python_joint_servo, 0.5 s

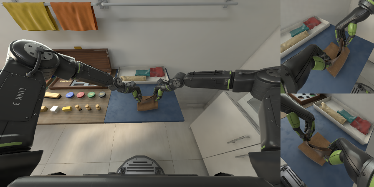R joints 96 38 -120 93 94 -34 42, 505 -109 870, -33 24 -91, 91 33 -24, 0, tips 15 41 124, 21 55 125, 4 53 125, -13 49 121, -27 51 109. L joints 106 17 -143 90 165 -6 -10, 501 2 869, -32 -39 -86, -89 45 12, 0, tips 15 -39 126, 22 -53 126, 3 -49 126, -12 -47 122, -27 -49 109. Torso joints 425. Base. Head 0 49. Camera 103 -1 1391, 66 0 -75, 0 -100 0
right.servo_j([1.680, 0.662, -2.103, 1.628, 1.641, -0.594, 0.724])
right.gripper.move(0.000)
right.move_thumb(0.015, 0.041, 0.124)
right.move_index(0.021, 0.055, 0.125)
right.move_middle(0.004, 0.053, 0.125)
right.move_ring(-0.013, 0.049, 0.121)
right.move_little(-0.027, 0.051, 0.109)
left.servo_j([1.845, 0.294, -2.496, 1.566, 2.880, -0.113, -0.172])
left.gripper.move(0.000)
left.move_thumb(0.015, -0.039, 0.126)
left.move_index(0.022, -0.053, 0.126)
left.move_middle(0.003, -0.049, 0.126)
left.move_ring(-0.012, -0.047, 0.122)
left.move_little(-0.027, -0.049, 0.109)
torso.move(0.425)
base.move(0.000, 0.000, 0.000)
head.move(0.002, 0.850)

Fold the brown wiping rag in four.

right.servo_j([1.668, 0.653, -2.092, 1.599, 1.685, -0.612, 0.682])
right.move_thumb(0.016, 0.044, 0.122)
right.move_index(0.021, 0.051, 0.124)
right.move_middle(0.004, 0.053, 0.124)
right.move_ring(-0.013, 0.050, 0.121)
left.servo_j([1.841, 0.279, -2.500, 1.537, 2.879, -0.141, -0.150])
left.move_thumb(0.016, -0.050, 0.122)
left.move_index(0.021, -0.046, 0.124)
left.move_middle(0.004, -0.045, 0.124)
left.move_ring(-0.012, -0.048, 0.122)
torso.move(0.426)
